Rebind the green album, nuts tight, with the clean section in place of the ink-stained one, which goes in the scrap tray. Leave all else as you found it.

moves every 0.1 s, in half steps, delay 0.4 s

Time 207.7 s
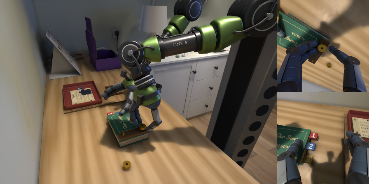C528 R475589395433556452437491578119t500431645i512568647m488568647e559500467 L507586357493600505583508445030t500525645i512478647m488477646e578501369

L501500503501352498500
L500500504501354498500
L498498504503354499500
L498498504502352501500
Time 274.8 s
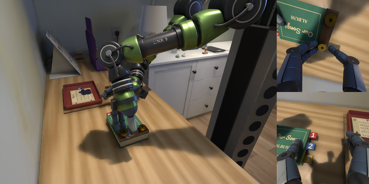C528 R475589395432556452438491578120t500431645i512568647m488568647e559500467 L491586350495600506566508425028t500523645i512478647m488478647e561496367

L501500503503354499500
L499498502503352499500
L499500502502352501500
L499500502501352498500
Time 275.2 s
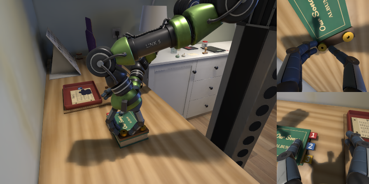C528 R475589395432556452438491578120t500431645i512568647m488568647e559500467 L491586350492600500600508499029t500524645i512477647m488477647e555492363

L498498504500354500500
L498498504502354501500
L498500504502354501500
L499500502502352501500
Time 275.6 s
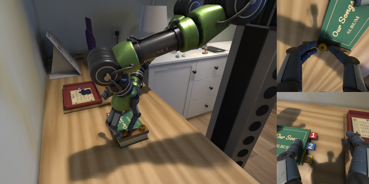C528 R475589395432556452438491578120t500431645i512568647m488568647e559500467 L491586350494600495568508573030t500524645i512477647m488477647e558494360

L498500499502352501500
L498500499501352503500
L498500499501358503500
L498500499501366503500
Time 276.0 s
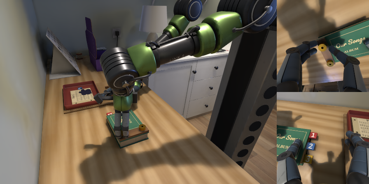C528 R475589395432556452438491578120t500431645i512568647m488568647e559500467 L490586351500600492493508599030t500524645i512477647m488477647e568498361

L498500499499376502500
L498500499499396502500
L497500501499420502500
L497502501501452503500
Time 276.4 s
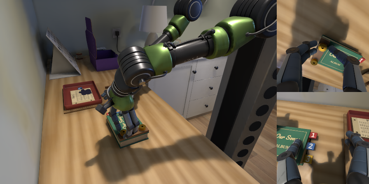C528 R475589395432556452438491578120t500431645i512568647m488568647e559500467 L490586350506600495422508561030t500524645i512477647m488477647e579501364

hold
hold
L502500501
hold
